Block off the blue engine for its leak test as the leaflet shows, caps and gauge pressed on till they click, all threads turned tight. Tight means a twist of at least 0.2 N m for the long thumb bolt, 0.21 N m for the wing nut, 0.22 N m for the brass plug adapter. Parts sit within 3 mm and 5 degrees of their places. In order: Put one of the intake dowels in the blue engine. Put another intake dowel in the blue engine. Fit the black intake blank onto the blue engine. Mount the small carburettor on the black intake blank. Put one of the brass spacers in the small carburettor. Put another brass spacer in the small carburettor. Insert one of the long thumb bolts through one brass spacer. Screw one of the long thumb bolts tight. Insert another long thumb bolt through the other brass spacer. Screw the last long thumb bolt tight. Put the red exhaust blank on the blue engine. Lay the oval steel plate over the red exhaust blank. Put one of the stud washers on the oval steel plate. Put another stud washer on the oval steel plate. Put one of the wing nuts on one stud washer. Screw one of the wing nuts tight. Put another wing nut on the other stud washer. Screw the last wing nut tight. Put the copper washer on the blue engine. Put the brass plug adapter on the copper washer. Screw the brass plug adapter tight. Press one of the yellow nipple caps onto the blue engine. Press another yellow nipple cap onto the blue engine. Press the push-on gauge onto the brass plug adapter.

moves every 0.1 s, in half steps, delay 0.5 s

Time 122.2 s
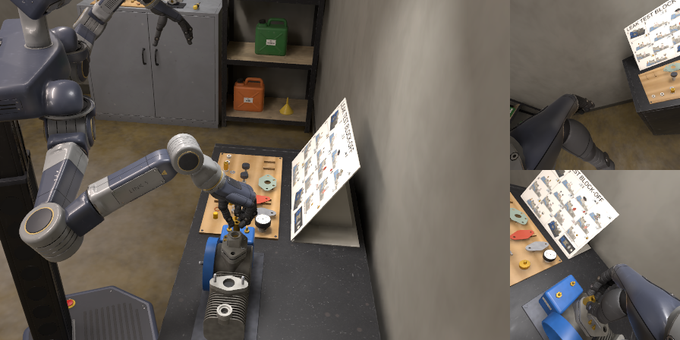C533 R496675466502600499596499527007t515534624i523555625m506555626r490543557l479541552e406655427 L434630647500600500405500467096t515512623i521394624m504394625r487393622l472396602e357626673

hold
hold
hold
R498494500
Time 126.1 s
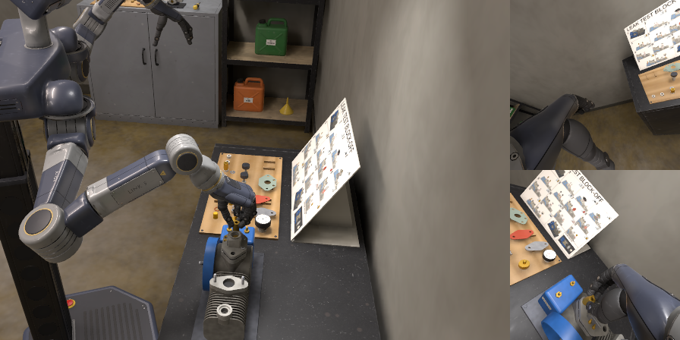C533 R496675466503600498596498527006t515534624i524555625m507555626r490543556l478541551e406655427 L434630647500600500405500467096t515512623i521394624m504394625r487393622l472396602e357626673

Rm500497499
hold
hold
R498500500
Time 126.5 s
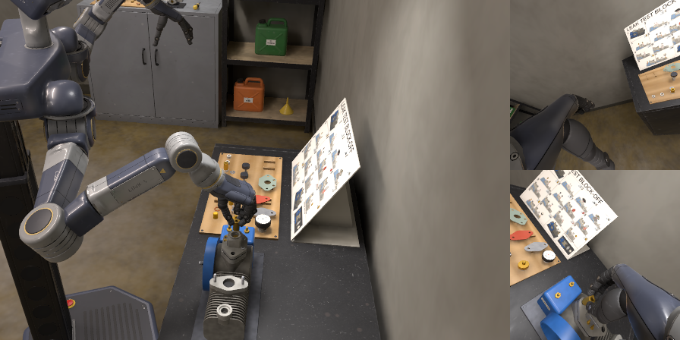C533 R496674466504600497596497527007t515533624i524555626m507555626r490543556l478541551e406655427 L434630647500600500405500467096t515512623i521394624m504394625r487393622l472396602e357626673

R498502500
R498504500
hold
R498502498
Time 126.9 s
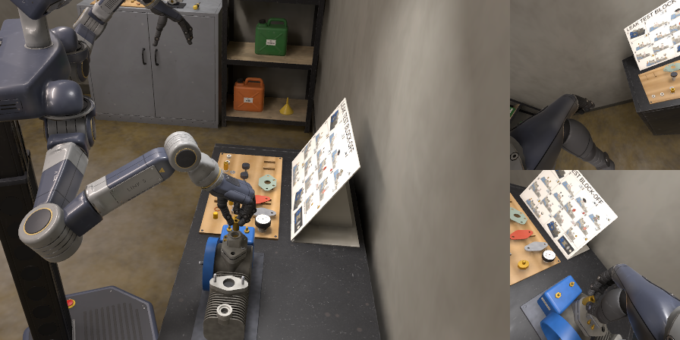C533 R496674467504600497596497527007t515533625i524555625m507555626r490543557l478541551e406655427 L434630647500600500405500467096t515512623i521394624m504394625r487393622l472396602e357626673

R498502498
R498502500
R498504500
hold
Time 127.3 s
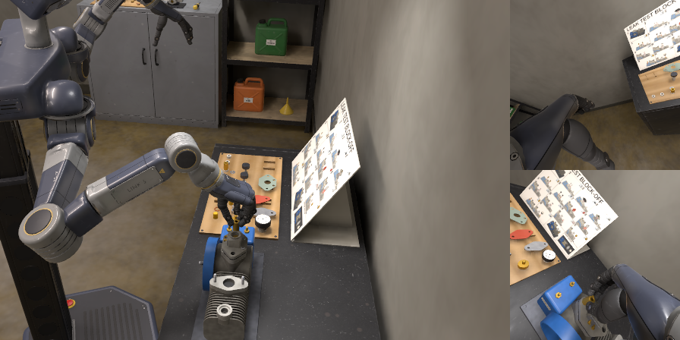C533 R496675467504600497596497527007t515533625i524555625m507555626r490543557l478541552e406655427 L434630647500600500405500467096t515512623i521394624m504394625r487393622l472396602e357626673

Rt501509497m499496498
Rt502510497
R498502500t502511497i499494498m500495498r500500499
hold
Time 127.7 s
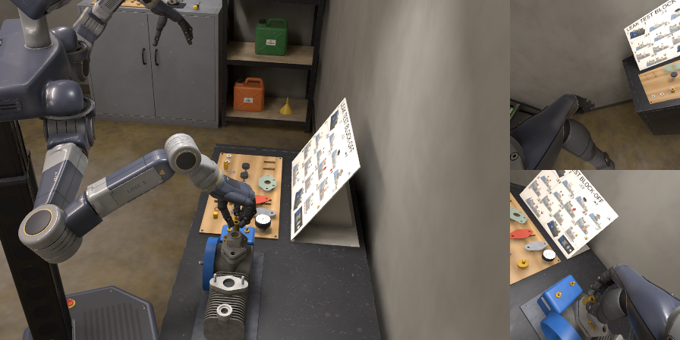C533 R496675467504600497596497527007t515533625i524555625m507555626r490543557l478541552e406656427 L434630647500600500405500467096t515512623i521394624m504394625r487393622l472396602e357626673

hold
Rt501511497l500500499
R498500498
hold
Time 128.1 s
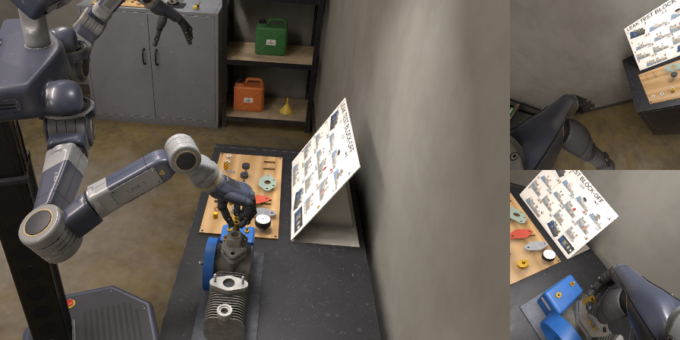C533 R496675467504600497596497527007t515533624i524555625m506555626r490543557l478541552e406656427 L434630647500600500405500467096t515512623i521394624m504394625r487393622l472396602e357626673

R498502500
hold
hold
hold
R498494500
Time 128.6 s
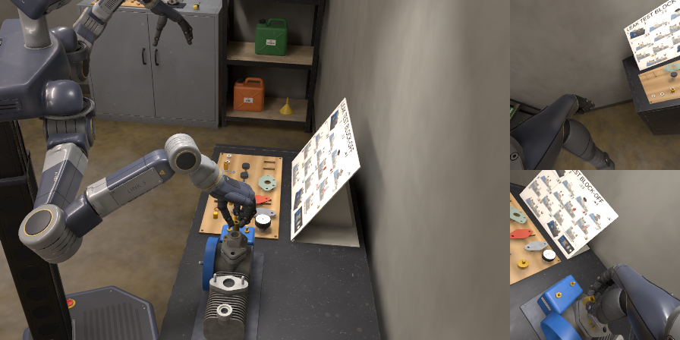C533 R496675467504600497596497527007t515533624i524555625m507555626r490543556l478541551e406656427 L434630647500600500405500467096t515512623i521394624m504394625r487393622l472396602e357626673

R498488498
R500490498502500500500t501510497m499496498
R499496496t501508498i498495498m499497498l501500501
hold
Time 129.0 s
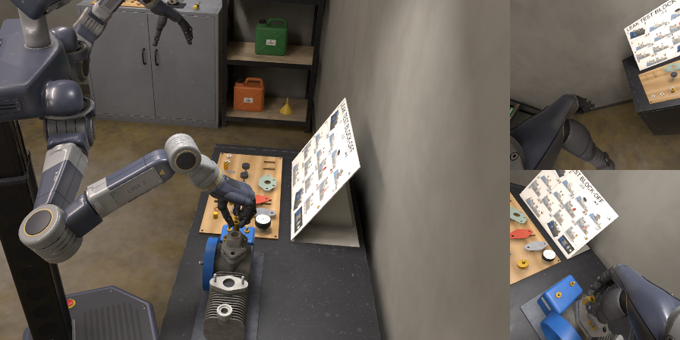C533 R496675467504600497596497527007t515533624i524555625m507555626r490543556l478541551e406656427 L434630647500600500405500467096t515512623i521394624m504394625r487393622l472396602e357626673

Rr500500501
hold
R498500500
hold
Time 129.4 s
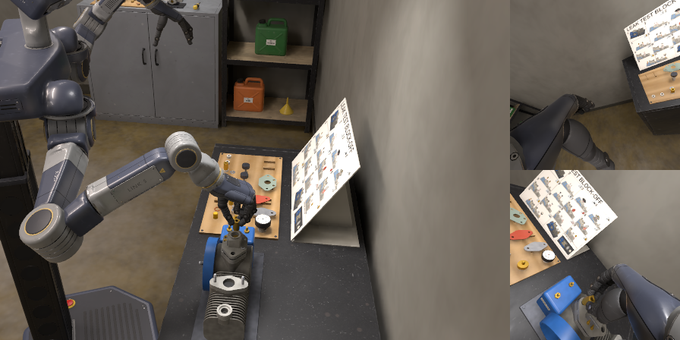C533 R496674466504600498596497527007t515533624i524555625m507555626r490543556l478541551e406655427 L434630647500600500405500467096t515512623i521394624m504394625r487393622l472396602e357626673

R498500500
R498502500
R498504500
hold
R498502500
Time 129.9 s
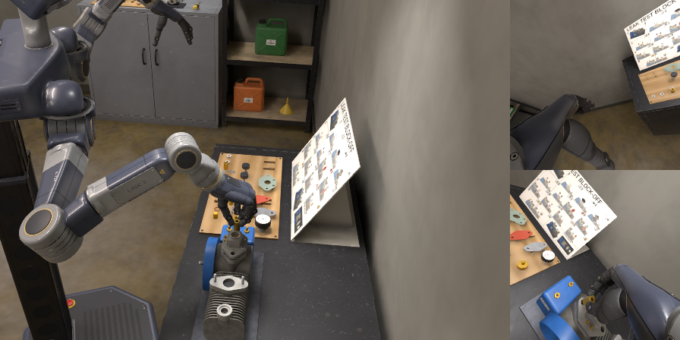C533 R496674466504600498596497527007t515533624i523555625m506555626r490543557l479541552e406655427 L434630647500600500405500467096t515512623i521394624m504394625r487393622l472396602e357626673

R498502500
hold
R498502498
hold
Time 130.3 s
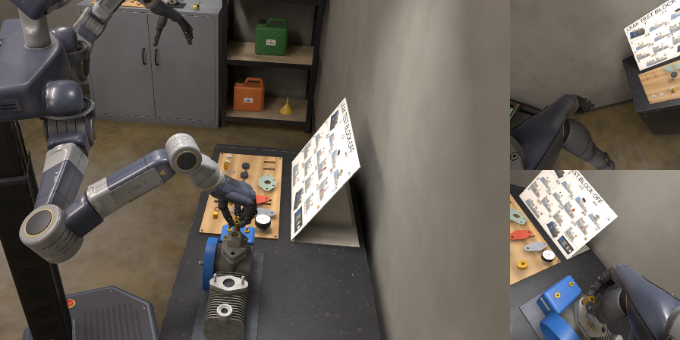C533 R497675466504600498596497527007t515533624i523555625m506555626r490543557l479541552e406656427 L434630647500600500405500467096t515512623i521394624m504394625r487393622l472396602e357626673

hold
R498500500t500508498l500500501
R498502500
hold
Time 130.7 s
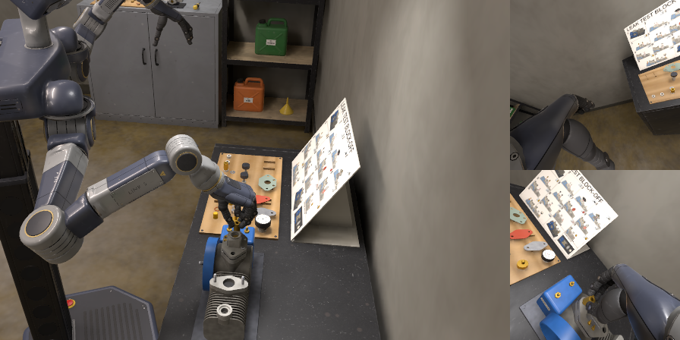C533 R497675466504600498596497527007t515533624i523555625m506555626r490543557l479541552e406656427 L434630647500600500405500467096t515512623i521394624m504394625r487393622l472396602e357626673

R498502500
hold
hold
R498502498
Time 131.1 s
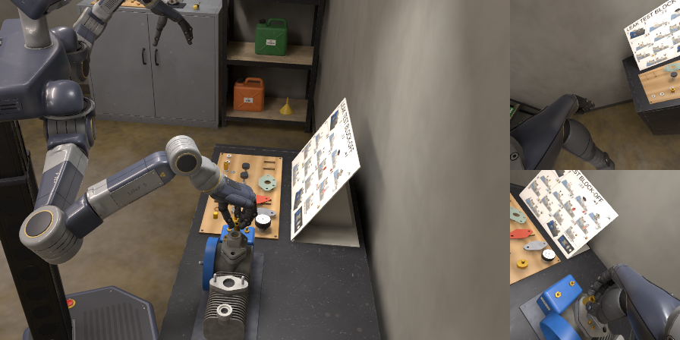C533 R497676466504600498596497527007t515533625i523555625m506555626r490543557l478541552e406657428 L434630647500600500405500467096t515512623i521394624m504394625r487393622l472396602e357626673

hold
R498502500
Rt500510497
R498502498t500509497
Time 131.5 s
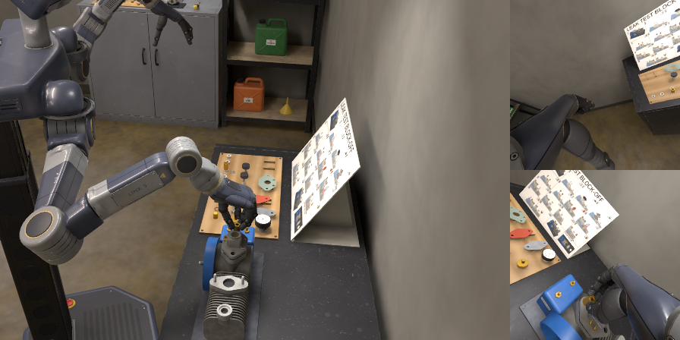C533 R497677466504600498596497527007t515533625i523555625m506555626r490543557l478541552e406657428 L434630647500600500405500467096t515512623i521394624m504394625r487393622l472396602e357626673

R498502498t500510497m500497499l500500499
Rt501511497i499494498m500496499r500500499
hold
Rt501509498i499495499m500497499
